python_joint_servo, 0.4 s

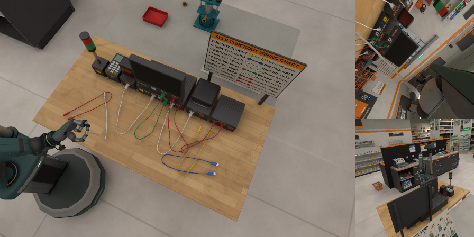R joints -45 -5 143 -60 -81, 438 339 1178, 99 15 6, -16 95 25, 5, tips 17 32 108, 19 58 108, 7 45 63. Torso joints 570. Base. Camera 901 252 2088, -15 31 -94, 91 42 0
arm.servo_j([-0.792, -0.080, 2.497, -1.046, -1.407])
arm.gripper.move(0.005)
arm.move_thumb(0.017, 0.032, 0.108)
arm.move_index(0.019, 0.058, 0.108)
arm.move_middle(0.007, 0.045, 0.063)
torso.move(0.570)
base.move(0.000, 0.000, 0.000)

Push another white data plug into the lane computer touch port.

arm.servo_j([-0.736, -0.003, 2.362, -0.928, -1.406])
arm.gripper.move(0.000)
arm.move_thumb(0.017, 0.037, 0.105)
arm.move_index(0.020, 0.048, 0.102)
arm.move_middle(0.007, 0.045, 0.062)
